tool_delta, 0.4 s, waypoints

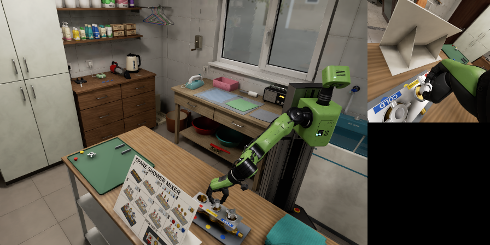R 179 816 789, 1 100 -3, -97 2 24, 21, tips 15 28 124, 24 65 125, 7 65 126, -10 43 56. Base. Camera 1775, 2 47 88, 100 -3 0

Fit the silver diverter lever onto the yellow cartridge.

R500500508499500502486t502520494i499492498m499489496r500499500 B500500499
